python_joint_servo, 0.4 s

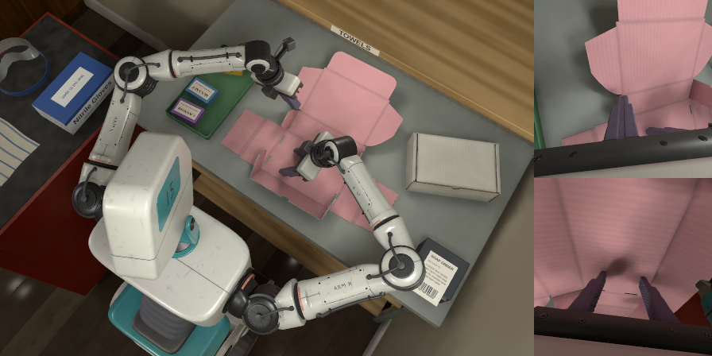R joints 119 44 -112 106 -54 60 -37, 440 -80 19, 1 48 -88, -100 2 0, 66. L joints 112 16 -96 72 108 -73 54, 577 -7 78, 25 -31 -92, -8 -95 30, 0. Torso joints 198. Base. Camera -35 -298 1204, 31 20 -93, 53 -85 0
right.servo_j([2.075, 0.770, -1.950, 1.851, -0.936, 1.046, -0.647])
right.gripper.move(0.066)
left.servo_j([1.954, 0.286, -1.684, 1.262, 1.892, -1.272, 0.938])
left.gripper.move(0.000)
torso.move(0.198)
base.move(0.000, 0.000, 0.000)

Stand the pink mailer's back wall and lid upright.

right.servo_j([2.053, 0.759, -1.974, 1.862, -0.970, 1.013, -0.639])
left.servo_j([1.990, 0.359, -1.671, 1.479, 1.870, -1.257, 1.081])
torso.move(0.197)
base.move(0.000, 0.000, -0.001)
